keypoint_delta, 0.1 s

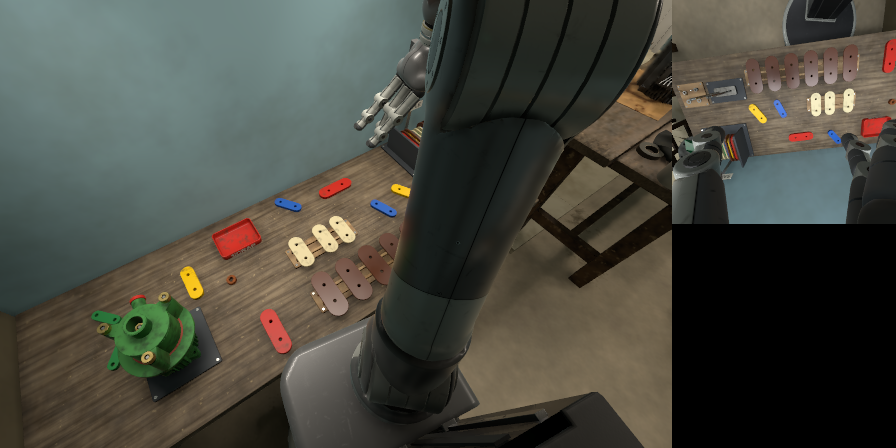R 177 445 586, 0 100 0, -92 0 -39, 152, tips 0 -93 176, 30 124 158, 0 90 178, -30 124 158. Base. Head -23 55. Camera 852, 0 82 57, 100 0 0

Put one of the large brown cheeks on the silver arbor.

R493518490504499487494499512t500503501i500500500m500495502r500500500 B500500500
